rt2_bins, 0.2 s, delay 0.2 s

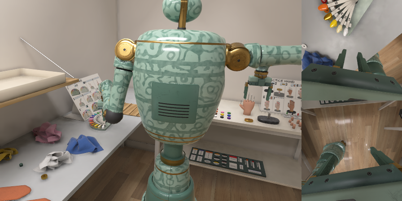R 318 -439 292, 0 0 -100, 0 -100 0, 110. L 232 438 103, 1 1 -100, 33 -94 0, 34. Base. Camera -932 -47 654, 93 17 -32, 19 -98 2

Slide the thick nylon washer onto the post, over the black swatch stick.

0 128 128 128 128 128 128 0 128 128 128 128 128 128 176 103 135 129
